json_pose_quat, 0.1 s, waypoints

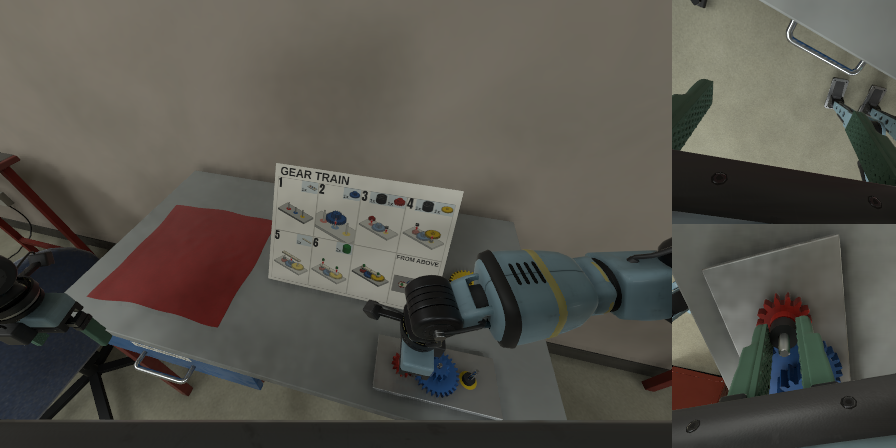R 318 -138 850, 0 0 -100, 98 -22 0, 21. L 334 494 910, -1 0 -100, 0 -100 0, 110. Base. Head 0 45. Camera 116 0 1429, 71 0 -71, 0 -100 0
{"right": {"position": [0.318, -0.138, 0.850], "rotation": [0.001, 0.781, 0.624, 0.002], "gripper": 0.021}, "left": {"position": [0.334, 0.494, 0.910], "rotation": [0.002, -1.000, 0.000, 0.003], "gripper": 0.110}, "base": [0.000, 0.000, 0.000], "head": [0.001, 0.786]}

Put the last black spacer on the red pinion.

{"right": {"rotation": [0.002, 0.778, 0.629, -0.001], "gripper": 0.031}, "left": {"position": [0.334, 0.494, 0.909], "rotation": [0.000, -1.000, 0.000, 0.000]}, "base": [0.000, 0.000, -0.001], "head": [0.005, 0.786]}
